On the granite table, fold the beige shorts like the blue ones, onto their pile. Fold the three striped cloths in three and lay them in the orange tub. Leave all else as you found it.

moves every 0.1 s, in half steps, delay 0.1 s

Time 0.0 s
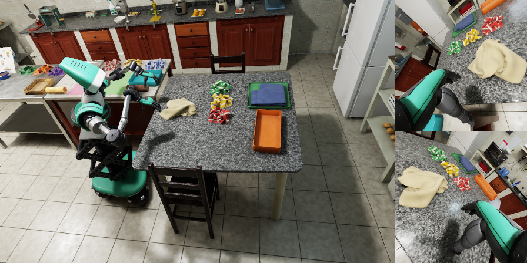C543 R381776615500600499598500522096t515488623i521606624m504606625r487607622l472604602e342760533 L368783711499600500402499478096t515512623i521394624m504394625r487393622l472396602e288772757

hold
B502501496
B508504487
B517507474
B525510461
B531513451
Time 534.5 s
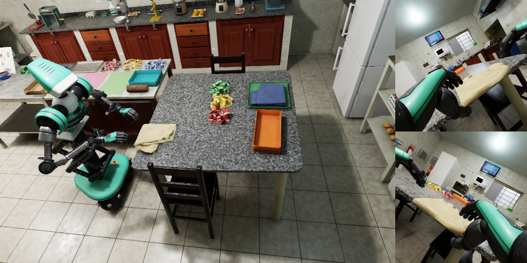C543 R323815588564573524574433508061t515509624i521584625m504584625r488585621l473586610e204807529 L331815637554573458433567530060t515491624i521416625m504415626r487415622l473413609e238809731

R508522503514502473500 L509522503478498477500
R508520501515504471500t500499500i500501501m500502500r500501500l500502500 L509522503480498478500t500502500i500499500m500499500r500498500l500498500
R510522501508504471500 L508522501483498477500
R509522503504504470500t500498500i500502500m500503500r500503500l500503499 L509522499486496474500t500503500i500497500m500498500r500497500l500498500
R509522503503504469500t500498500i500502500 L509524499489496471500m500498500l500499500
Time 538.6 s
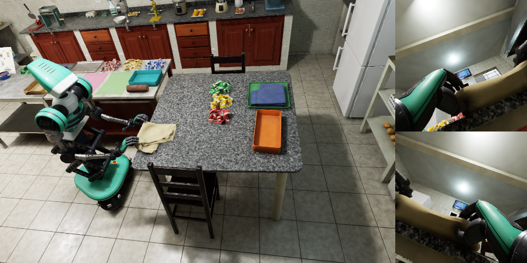C543 R347822587597513523514401498021t516532622i521566625m504571625r488570622l473572610e216825569 L354822634585514449486599502032t515477624i521430626m504429625r487430622l473425609e236825690

R500506500m500496500l500496500 L500506500t500496500m500504500r500504500l500505500
R500506500t500504500i500495500m500495500r500495500l500495500 L500506500t499496500i500506500m500504500r500505500l500505500
R500506500t500504500m500495500l500495500 L500506500t499496500m500504500l500505500
R500506500t500504500i500495500m500495500r500495500l500495500 L500506500t499496500i500505500m500504500r500505500l500505500
R502506501t499504500m500495500l500495500 L500506500t500495500m500504500l500505500
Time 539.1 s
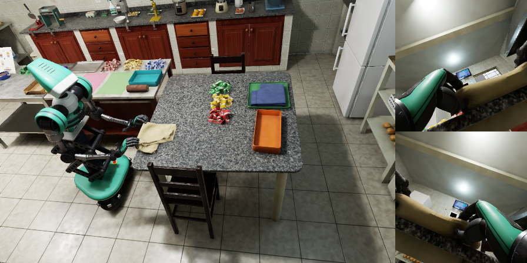C543 R347823587597513523514401498018t516531624i521562625m504565625r488563622l473566610e217825569 L354823634585514449486599502020t515471625i521438626m504435625r487437622l473433609e236825690

R502506501t499504500i500495500m500495500r500495500l500494500 L500506500t500495500i500505500m500505500r500506500l500505500
R500506500t499504500i500496500m500495500r500496500 L500506500t500494500m500505500l500505500
R500506500t500506498i500496499m500498499r500495500l500495500 L500506500t500494499m500505500l500504500
Rt502522492i500488495m500494497r500494500l500495500 Lt501492497i500506498m500502499r500504500l500505500
Rt504533484i499481492m500491496 Lt502478492i500514495m500505498r500505500l500506500
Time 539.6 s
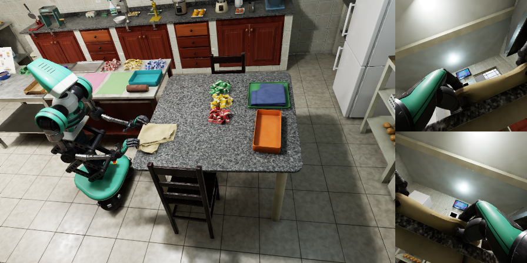C543 R347825587597513523514401498008t515534625i521557626m504558625r487557622l473558610e217825569 L354825634585514449486599502009t515466625i521442626m504441625r487444622l473440609e236826689

Lt503470486i499519492m500507496
Rt504535482i498480491m500492496 Lt504465482i498521491m500509496
Rt504536481i498479490m500492496r500498499l500499500 Lt505464481i498521490m500509496
Ri497478490m501491496r500497499 Ll500501500
Rt503537480l500498500 Li497522490m501510496r500501500
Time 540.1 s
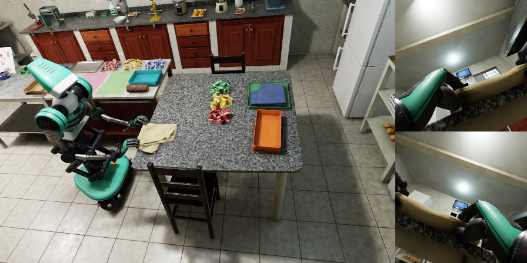C543 R347825587597513523514401498004t517538624i524556626m504556624r487554622l473554610e217825570 L354825634585514449486599502003t516462624i523445626m504442625r487448622l473446609e236825689

Rm501490496 Lt505464481l500501500
Rt503537480r501497499 Li499524489r500502500l500501500
Ri495477490 Lm501511495l500502500
Rr501497499 Lt506464480
Rm500490495r500496499l500499500 Li499525489
Rt503538479i496477489 Lm500512495
Rm500490495
Lr500501500
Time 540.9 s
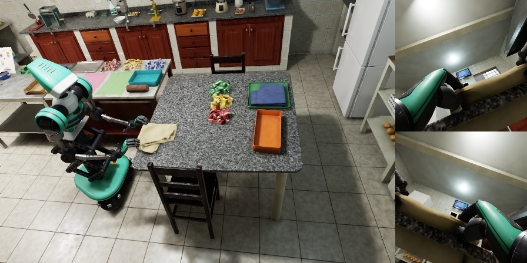C543 R347825587597513523514401498003t517537624i522556626m504555625r487551622l473551610e217825570 L354825634585514449486599502002t514460623i521443627m504442625r487450622l473449609e236825689

Ri497476489 Li498526488
Lt506464480
Rt504539479 Lm501512494l500501500
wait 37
R503490499501500503500 L503490499499500502500
R504478499501500504500 L503478499501500504500
R506466500501498509500 L505462498502500507500
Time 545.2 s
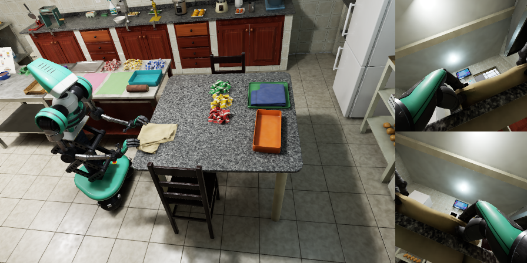C543 R347825587596513523514401498003t516538624i521556626m504555625r487551622l473551610e217825569 L354825634585514449485599502002t515460624i523444627m504442626r487451622l473450609e236826689

R507456498502498511500 L509454499503500510500
R510452497503500516500 L511452500502500513500
R511456498502500518500 L511454500502500518500
R511460500503500520500 L509458499503500520500
R509460499503500520500 L510460497503500520500
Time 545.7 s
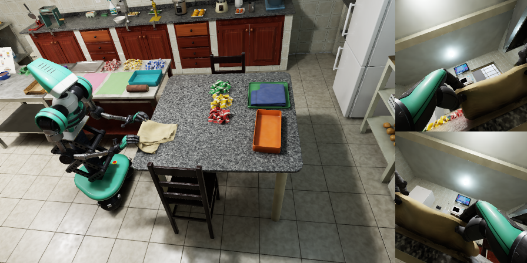C543 R350815587594524524526403496003t516537624i521556626m504555625r487551622l473551610e216825566 L357815633583524449474597504002t515461624i523444627m504442626r487451622l473450609e236825693

R510462497503500520500 L511462498503500520500
R511462498503500520500 L511462500501500520500
R511462498503500520500 L511462500501500520500
R511462498503500520500l500499500 L511462498503500520500
R511460498503500520500 L511462498503500520500
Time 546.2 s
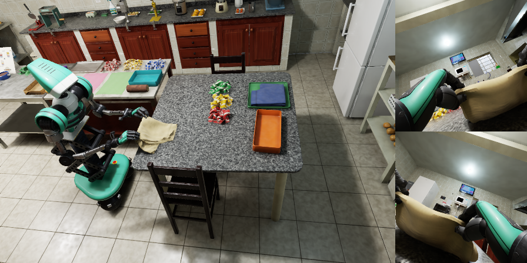C543 R352806586588540525543410493003t516537624i521556626m504555624r487551622l473551610e219824561 L360806633577540450457590507002t515460624i523444627m504442626r487451622l473450609e241824698

R511460498503500520500 L511460500503500520500
R513460498503500520500 L511460498503500520500
R513460498503500520500 L511458498503500520500
R513460498501500520500 L513458498503500520500
R511460498501500522500 L513458498503500520500
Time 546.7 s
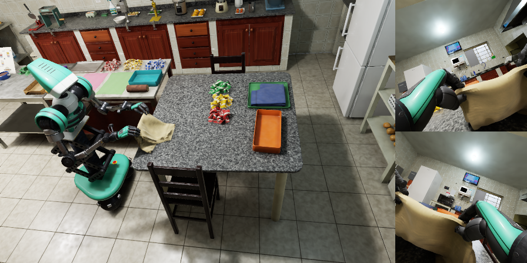C543 R356797586579555526559420490003t516537624i521556626m504555624r487551622l473550610e228822555 L363797632568555451441580509002t515461624i523444627m504442626r487451622l473450609e251821703

R511458498503500522500 L513458498503500520500
R513456498503500520500 L511458498503500520500
R513456498503500520500 L511456498503500520500
R511456498503500520500e557470484 L511456498503500520500
R511456498503500520500 L511454500503500520500
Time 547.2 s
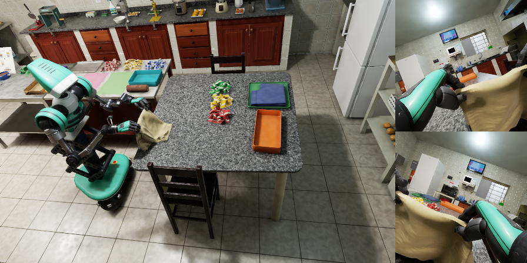C543 R359787585568568527573432489003t516537624i521556626m504555624r487551622l473550610e241817551 L366787632556568453427568511002t515461624i523444627m504442626r487451622l473450609e265816703

R511454498503500520500 L509454499503500520500
R511452500503500520500 L509454499503500520500e558462491
R511452498503500520500 L511452498503500520500
R509452499503500520500 L511450500503500520500
R509450499503500522500 L510448497501500520500t506463480
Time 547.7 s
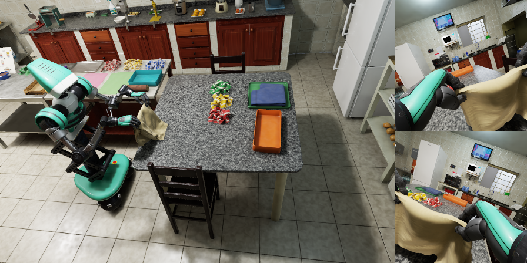C543 R361776585554579530584447487003t516537624i521556626m504555624r487551622l473550610e256808549 L368776632543579456416553513002t514461624i523445627m504442626r487451622l473450609e280806700

R509448499503498522500 L509448499501500520500
R509448499501498520500 L509450499503500520500
R507458498501500515500 L506458500502500518500
R504468499502500511500 L503468499502500513500
R500482500502500507500
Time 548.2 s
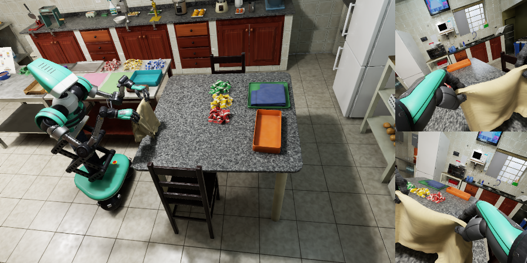C543 R363764584540586532592463486003t516538624i521555626m504555624r487551622l473550610e270796550 L371764631528586458408537514002t514461624i523445627m504442626r487451622l473450609e292794694

L500492500
R500498500
hold
hold
hold
